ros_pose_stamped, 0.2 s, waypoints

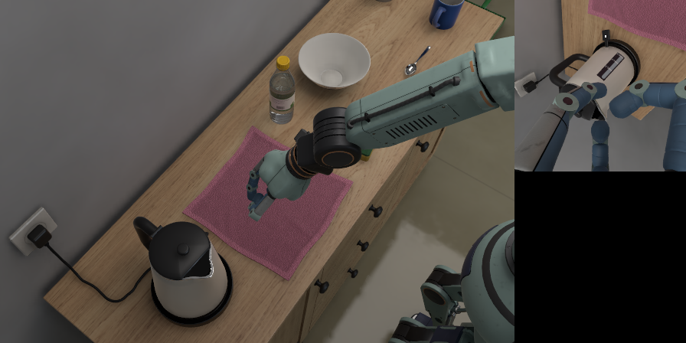R 471 275 269, 46 27 -85, -88 31 -37, 10, tips 0 0 147, 17 10 109, -17 10 108. Camera 155 654 1192, 32 -40 -86, -80 -60 -2
pose: {position: {x: 0.4706, y: 0.2754, z: 0.2689}, orientation: {x: -0.587, y: 0.761, z: -0.033, w: 0.275}}
gripper: {position: 0.0096}
thumb: {thumb_x: 0.0000, thumb_y: 0.0000, thumb_z: 0.1467}
index: {index_x: 0.0166, index_y: 0.0095, index_z: 0.1085}
middle: {middle_x: -0.0166, middle_y: 0.0097, middle_z: 0.1081}

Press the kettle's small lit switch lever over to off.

pose: {position: {x: 0.4840, y: 0.2743, z: 0.2546}, orientation: {x: -0.534, y: 0.800, z: 0.010, w: 0.273}}
gripper: {position: 0.0099}
thumb: {thumb_x: 0.0000, thumb_y: -0.0001, thumb_z: 0.1465}
index: {index_x: 0.0167, index_y: 0.0096, index_z: 0.1086}
middle: {middle_x: -0.0162, middle_y: 0.0091, middle_z: 0.1083}
